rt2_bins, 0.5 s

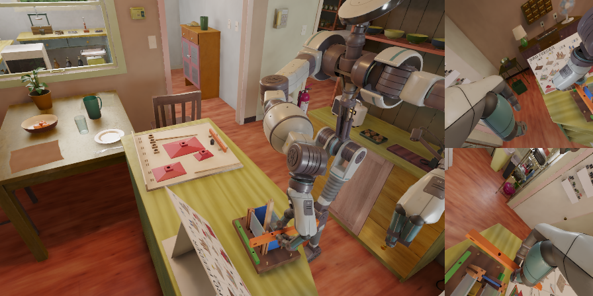R 710 433 176, 29 -30 -91, 21 95 -25, 8, tips 20 30 156, 29 58 148, 6 58 147. L 579 633 346, 0 0 -100, -98 -20 0, 15, tips 21 -33 153, 23 -83 155, 8 -54 93. Base. Camera 1108 766 822, -40 -72 -56, -88 47 2

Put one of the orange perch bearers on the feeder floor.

0 128 130 54 128 128 128 255 128 128 128 128 128 128 128 128 128 128 128 128 128 128 128 224 128 128 128 128 128 128 128 128 128 128 128 128
